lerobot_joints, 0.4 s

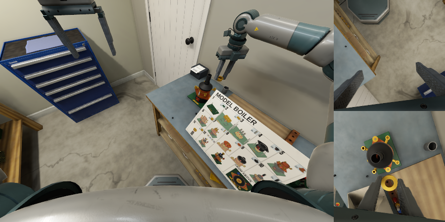R joints 98 44 -94 87 -84 92 38, 671 -314 250, 0 0 -100, 8 -100 -1, 38. L joints 128 45 -107 99 -62 97 -119, 567 276 443, 0 0 -100, -16 99 0, 128. Torso joints 738. Base. Camera 129 -1 654, 59 0 -80, 0 -100 0
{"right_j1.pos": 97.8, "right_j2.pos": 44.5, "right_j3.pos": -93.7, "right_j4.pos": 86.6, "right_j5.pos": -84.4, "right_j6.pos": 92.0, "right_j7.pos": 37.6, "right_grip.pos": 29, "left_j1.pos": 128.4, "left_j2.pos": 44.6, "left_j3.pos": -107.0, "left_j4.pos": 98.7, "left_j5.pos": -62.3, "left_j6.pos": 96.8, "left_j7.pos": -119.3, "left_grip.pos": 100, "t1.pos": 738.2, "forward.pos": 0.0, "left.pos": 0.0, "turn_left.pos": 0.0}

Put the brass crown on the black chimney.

{"right_j1.pos": 98.0, "right_j2.pos": 35.8, "right_j3.pos": -93.0, "right_j4.pos": 76.1, "right_j5.pos": -84.5, "right_j6.pos": 92.9, "right_j7.pos": 32.3, "right_grip.pos": 22, "left_j1.pos": 128.4, "left_j2.pos": 44.6, "left_j3.pos": -107.0, "left_j4.pos": 98.8, "left_j5.pos": -62.2, "left_j6.pos": 96.8, "left_j7.pos": -119.2, "left_grip.pos": 100, "t1.pos": 738.0, "forward.pos": 0.0, "left.pos": 0.0, "turn_left.pos": 0.0}
